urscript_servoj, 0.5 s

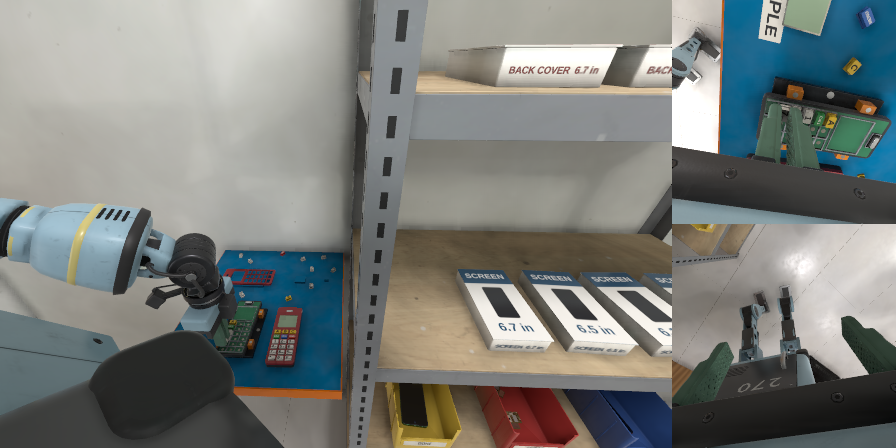R joints 121 31 -52 129 -52 115 -70, 264 -141 357, 0 0 -100, 0 -100 0, 110. L joints 49 105 -56 129 -97 61 -22, 280 468 49, 1 0 -100, 80 59 1, 7. Torso joints 458. Base. Head 39 32. Camera 152 57 547, 66 54 -52, 63 -78 0
servoj([2.1062, 0.5348, -0.9084, 2.2541, -0.9119, 2.0147, -1.2136]) # right
rq_move(0) # right
servoj([0.8585, 1.8247, -0.9788, 2.2595, -1.6992, 1.0682, -0.3882]) # left
rq_move(238) # left
set_torso([0.458])
set_base([0.000, 0.000, 0.0000])
set_head([0.6807, 0.5503])

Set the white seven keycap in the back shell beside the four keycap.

servoj([0.8524, 1.8122, -0.9768, 2.2562, -1.7133, 1.0784, -0.3781]) # left
rq_move(201) # left
